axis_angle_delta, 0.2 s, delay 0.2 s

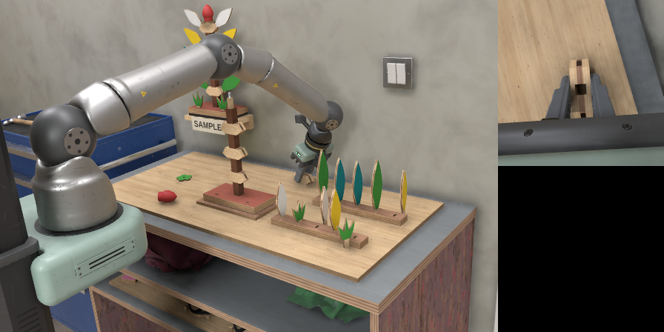R 722 -31 29, 10 49 -87, 98 -20 0, 21. Base. Camera -467 -902 593, 70 63 -33, 65 -76 -8

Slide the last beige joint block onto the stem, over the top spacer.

position: -0.6 0.0 4.2; rotation: 0.01 -0.06 1.00 0.2; gripper: 0.0
base: 0.0 0.0 0.0
